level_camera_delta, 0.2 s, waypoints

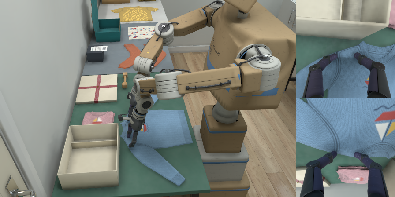R -108 874 1017, -31 95 2, -7 0 -100, 45, tips 0 -31 146, 0 30 147. L -96 874 837, -30 95 -6, -19 0 98, 44, tips 0 31 146, 0 -30 146. Base. Camera 1694, -1 60 80, 100 1 0

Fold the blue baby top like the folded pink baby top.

R502502500500500500501t500500500i500500500 L500504500500500500501t500501501i500499501 B500500500
